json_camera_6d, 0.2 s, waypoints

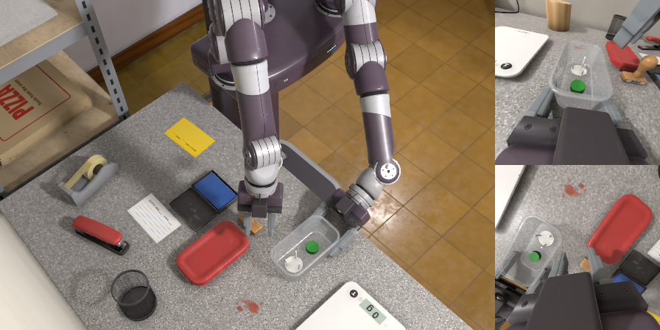R 27 142 1294, -1 76 64, -100 -5 5, 41. L 171 176 1354, -69 73 -4, -66 -59 47, 77. Camera 1233, -6 -58 -82
{"right": {"position": [0.027, 0.142, 1.294], "rotation": [-0.073, 0.642, -0.763, -0.997, -0.055, 0.049], "gripper": 0.041}, "left": {"position": [0.171, 0.176, 1.354], "rotation": [-0.313, -0.349, -0.883, -0.655, -0.594, 0.467], "gripper": 0.077}}

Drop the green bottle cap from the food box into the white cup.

{"right": {"position": [0.052, 0.145, 1.292], "rotation": [0.075, 0.664, -0.744, -0.997, 0.069, -0.039], "gripper": 0.041}, "left": {"position": [0.171, 0.177, 1.354], "rotation": [-0.313, -0.347, -0.884, -0.656, -0.594, 0.466], "gripper": 0.067}}
